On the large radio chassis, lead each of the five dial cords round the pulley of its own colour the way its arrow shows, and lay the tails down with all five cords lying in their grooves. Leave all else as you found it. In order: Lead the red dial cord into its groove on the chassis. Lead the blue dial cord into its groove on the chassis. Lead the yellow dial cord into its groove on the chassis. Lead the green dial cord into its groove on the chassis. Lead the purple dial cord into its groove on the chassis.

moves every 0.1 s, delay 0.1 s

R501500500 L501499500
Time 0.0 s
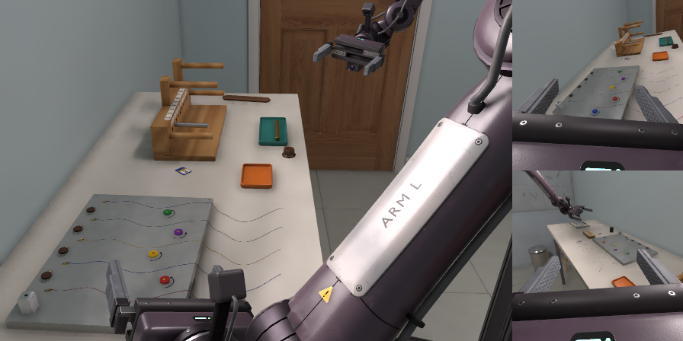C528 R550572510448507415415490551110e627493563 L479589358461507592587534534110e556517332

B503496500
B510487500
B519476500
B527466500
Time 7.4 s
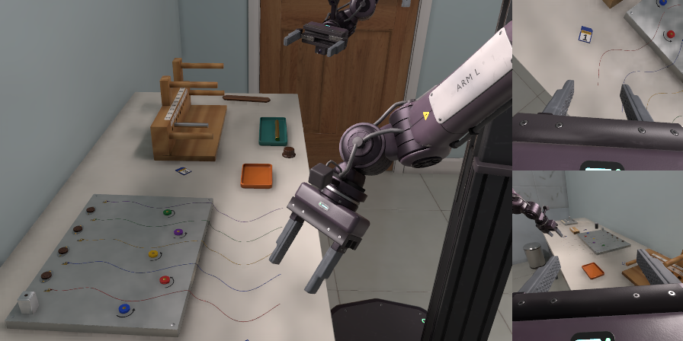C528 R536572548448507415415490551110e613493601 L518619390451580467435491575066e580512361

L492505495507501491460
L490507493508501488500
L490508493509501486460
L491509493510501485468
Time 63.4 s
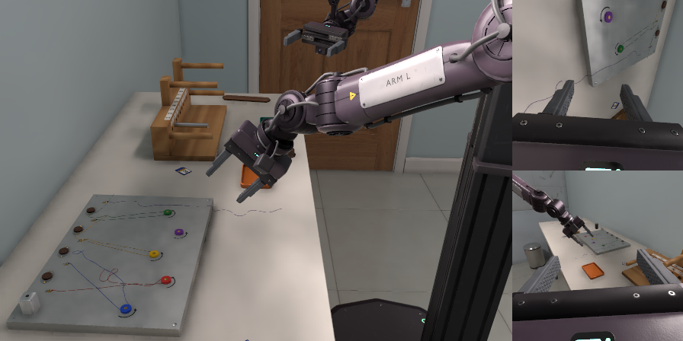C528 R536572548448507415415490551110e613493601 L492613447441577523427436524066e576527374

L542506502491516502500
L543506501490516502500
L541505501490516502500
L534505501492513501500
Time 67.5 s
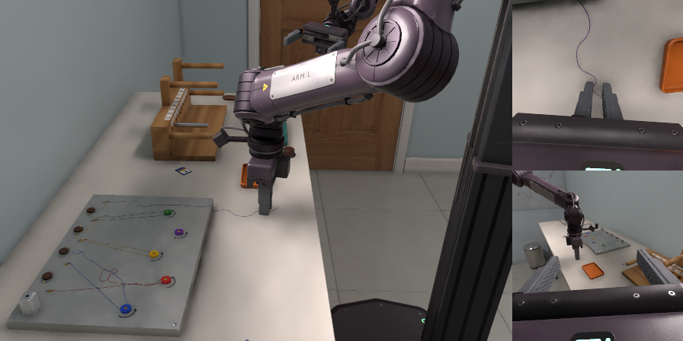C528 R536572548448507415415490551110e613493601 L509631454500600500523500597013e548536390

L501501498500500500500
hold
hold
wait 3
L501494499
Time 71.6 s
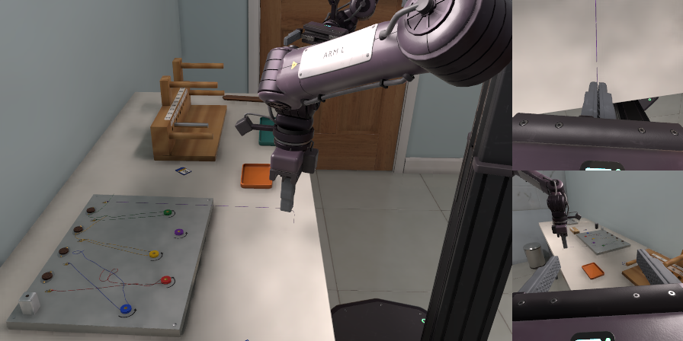C528 R535572548448507415415490551110e613493601 L518620436496600499529502596001e554523370

L490500463500497502500
L488500463500497502500
L485500463499496502500e499484489
L484502464499496501500
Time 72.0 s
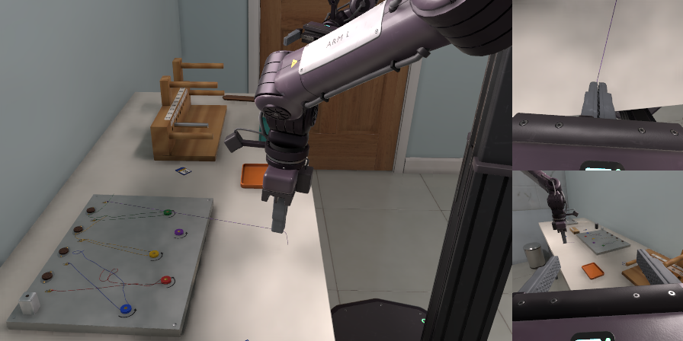C528 R536572548448507415415490551110e613493601 L513620419493600499524503597001e553512362

L483506467500497501500
L483511470500497502500
L487514478
L493514486499498501500
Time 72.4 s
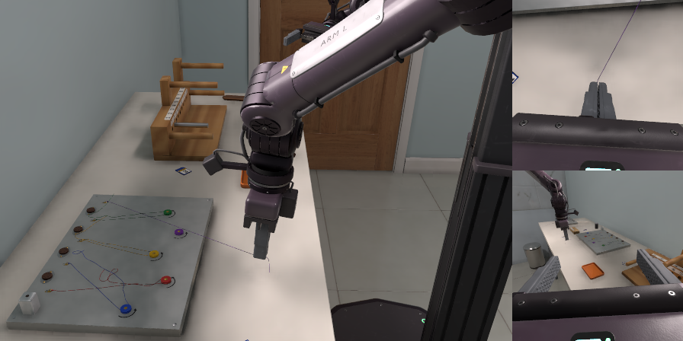C528 R535572548448507415415490551110e613493601 L505622405491600498519504598001e553508359

L498509494
hold
hold
L501499499
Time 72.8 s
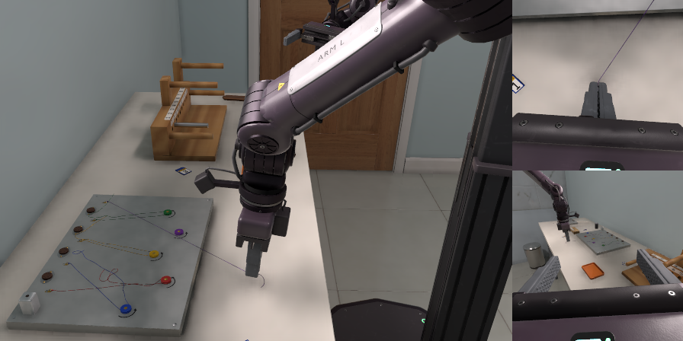C528 R535572548448507415415490551110e613493601 L503627401490599497517505598001e553510360

L502499501
L505499504
L507499507501500500500
L507499508501499500500
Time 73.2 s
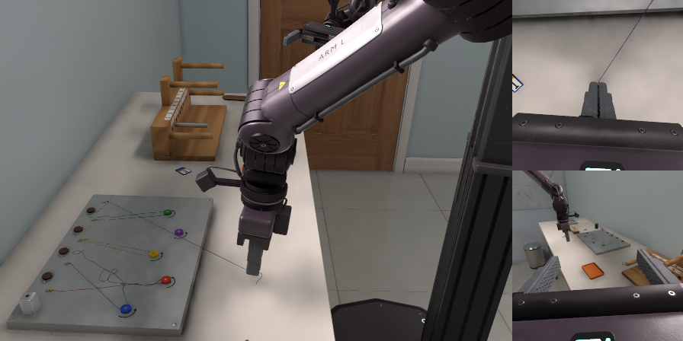C528 R535572548448507415415490551110e613493601 L504626402490599497517505598001e553510360

L508500509500497500500
L509500510501495500500
L511498517502492500500
L513494527502488501500
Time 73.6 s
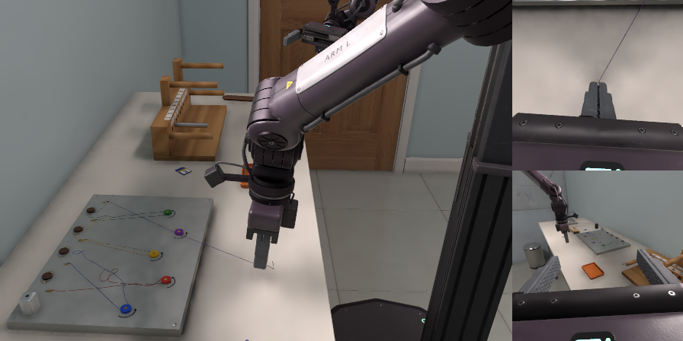C528 R535572548448507415415490551110e613493601 L507626407490599498513504599001e554511360

L513491536503485501500
L511488541504483501500e513519513
L507489541505483503500
L502493538505484506500
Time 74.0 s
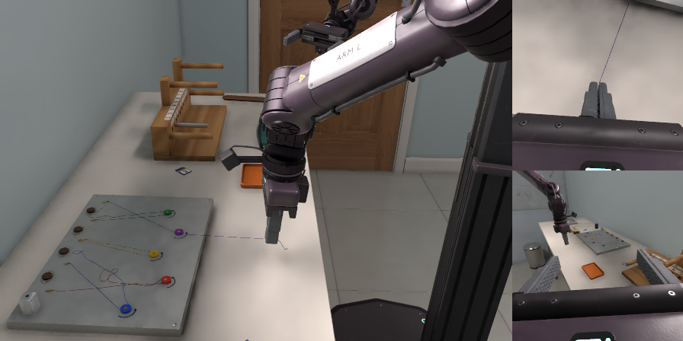C528 R535572548448507415415490551110e613493601 L511623421489599500491499600001e558516364

L498497533506485508500
L496500530508486510500
L495500526509488511500
L493500524510488511500
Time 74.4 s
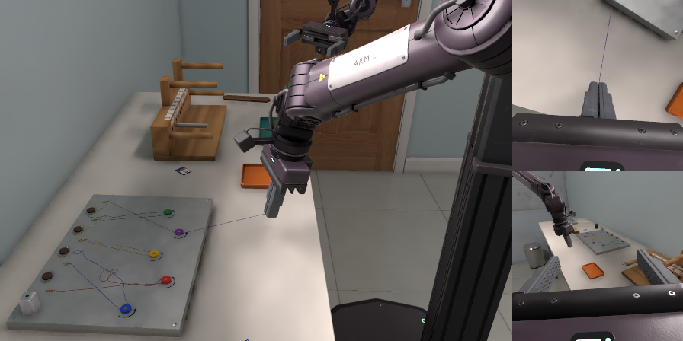C528 R535572548448507415415490551110e613493601 L511621437477597506469487594001e562521368

L491500524511488510500
L489500524512489510500
L487499523513489509500
L485499523513489508500
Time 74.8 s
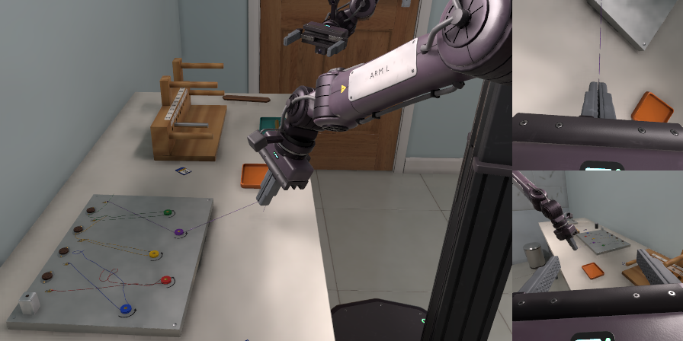C528 R535572548448507415415490551110e613493601 L507621448461591515456467583001e564525371

L481499524513489506500
L476499525514488505500
L469498525514487503500
L462498525512486500500
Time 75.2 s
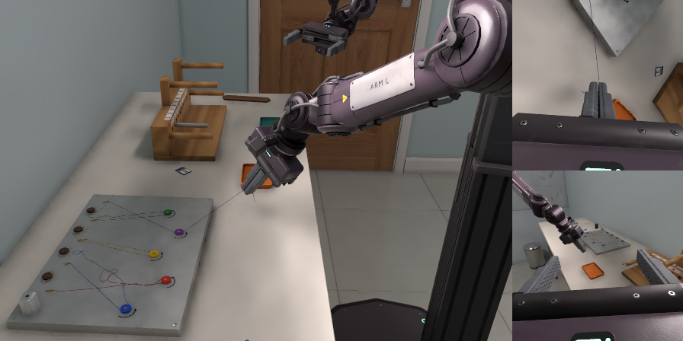C528 R536572548448507415415490551110e613493601 L498621459450583524446448566001e566531378

L455498521511486499500
L451499515511485499500
L449498508510484499500
L448498500509484499500e485511530
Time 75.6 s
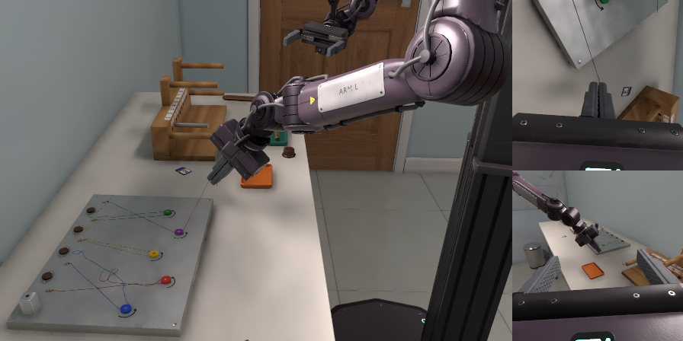C528 R535572548448507415415490551110e613493601 L479621468445579526433439542001e562538391

L450498492508484499500
L451498485508483499500
L455500476507483499500
L462503469507483499500
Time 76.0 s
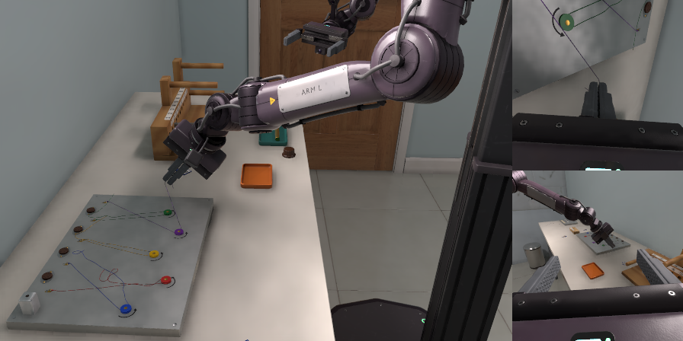C528 R536572548448507415415490551110e613493601 L456621465440577521424436515001e555542403

L473503468506485500500
L484503471504488500500
L494502479502493500500
L499500490501497500500
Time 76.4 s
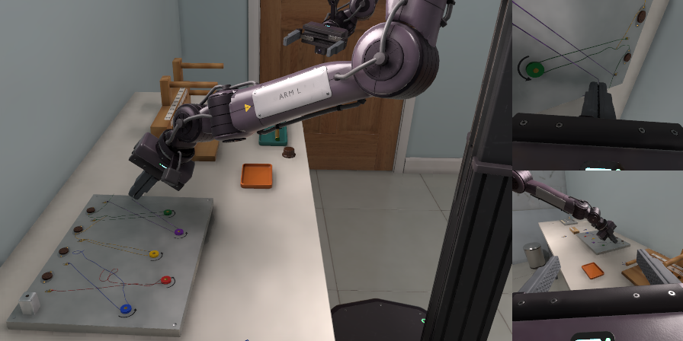C528 R535572548448507415415490551110e613492601 L443622453437576514423437493001e551542406

hold
hold
hold
L501500499500500500515
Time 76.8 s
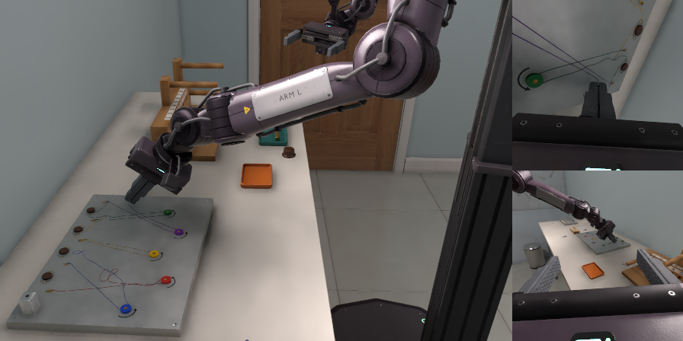C528 R536572548448507415415490551110e613493601 L443622451436576513423437490001e551542406

hold
hold
hold
L500499499
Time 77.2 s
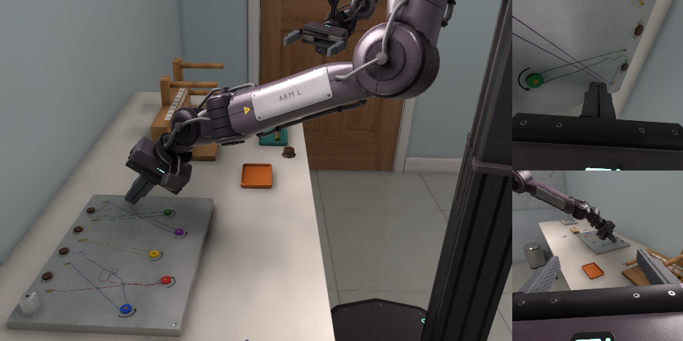C528 R535572548448507415415490551110e613493601 L443623451436576513423437490001e551542406

hold
hold
hold
L503492498496504501540
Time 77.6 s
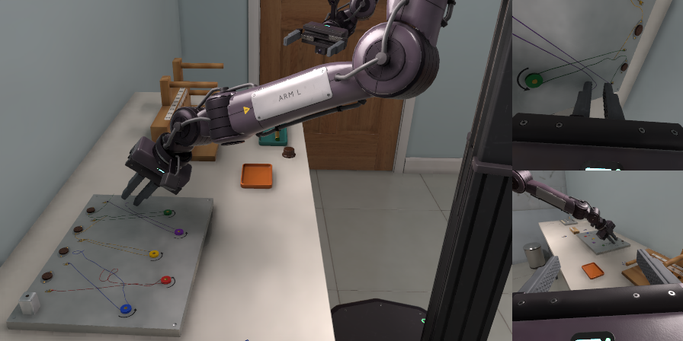C528 R535572548448507415415490551110e613493601 L443622451436576513423437490016e551542406

L504483497492509502540
L507479494489511502540
L510479491488512502540
L513481489488513502540
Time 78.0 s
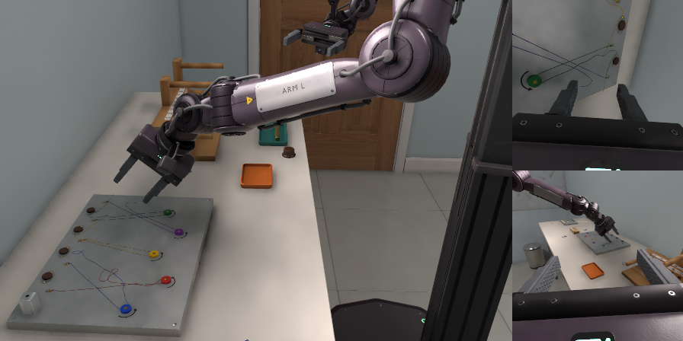C528 R536572548448507415415490551110e613493601 L445615449436576511424435509056e552540400

L515483488488513502540
L516485486488512501540
L517486486488512501540
L518488485488513502529
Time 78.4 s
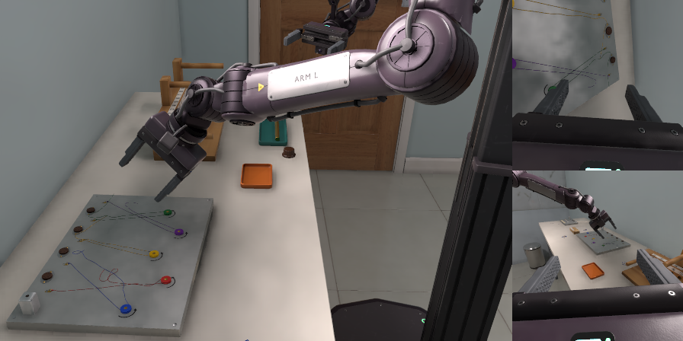C528 R536572548448507415415490551110e613493601 L451608444437577509430438535089e554536388

L519489484488513502500
L519489484488512502500e505484477
L519491484488512502500e504483478
L520492484488513502500e502481478
